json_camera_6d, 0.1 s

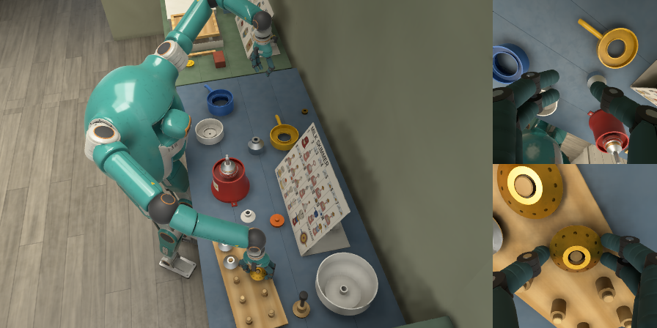R 40 386 1528, 6 62 78, 97 14 -18, 54, tips 0 -36 145, 12 35 147, -12 35 147. L 70 -390 1785, 4 62 78, 67 56 -48, 33, tips 0 26 145, 12 -25 146, -12 -24 146. Base. Camera 1470, -4 -63 -78
{"right": {"position": [0.040, 0.386, 1.528], "rotation": [0.227, -0.768, 0.599, 0.972, 0.144, -0.184], "gripper": 0.054, "thumb": [0.000, -0.036, 0.145], "index": [0.012, 0.035, 0.147], "middle": [-0.012, 0.035, 0.147]}, "left": {"position": [0.070, -0.390, 1.785], "rotation": [0.741, -0.545, 0.392, 0.670, 0.563, -0.484], "gripper": 0.033, "thumb": [0.000, 0.026, 0.145], "index": [0.012, -0.025, 0.146], "middle": [-0.012, -0.024, 0.146]}, "base": [0.000, 0.000, 0.000]}

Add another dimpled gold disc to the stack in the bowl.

{"right": {"position": [0.039, 0.380, 1.521], "rotation": [0.226, -0.768, 0.599, 0.972, 0.143, -0.184], "gripper": 0.052, "thumb": [0.000, -0.035, 0.145], "index": [0.012, 0.034, 0.147], "middle": [-0.012, 0.034, 0.147]}, "left": {"position": [0.070, -0.391, 1.785], "rotation": [0.741, -0.545, 0.392, 0.670, 0.563, -0.484], "gripper": 0.033, "thumb": [0.000, 0.025, 0.145], "index": [0.012, -0.025, 0.146], "middle": [-0.012, -0.025, 0.146]}, "base": [0.000, 0.000, 0.000]}
